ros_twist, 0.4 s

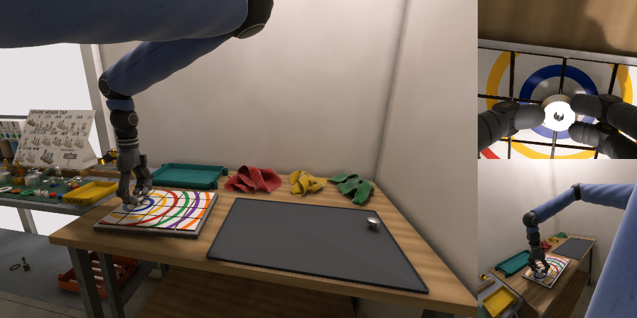R 589 92 49, -1 0 -100, 87 49 -1, 23, tips 0 -24 159, 15 21 159, -15 22 159. Base. Camera 225 -571 390, 79 54 -29, 56 -83 -1

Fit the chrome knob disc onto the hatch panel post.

twist: {linear: {x: 0.001, y: -0.001, z: -0.023}, angular: {x: 0.00, y: 0.00, z: 0.00}}
gripper: {position: 0.019}
thumb: {thumb_x: 0.000, thumb_y: 0.000, thumb_z: 0.000}
index: {index_x: 0.000, index_y: 0.000, index_z: 0.000}
middle: {middle_x: 0.000, middle_y: 0.000, middle_z: 0.000}
cmd_vel: {linear: {x: 0.000, y: 0.000}, angular: {z: 0.000}}
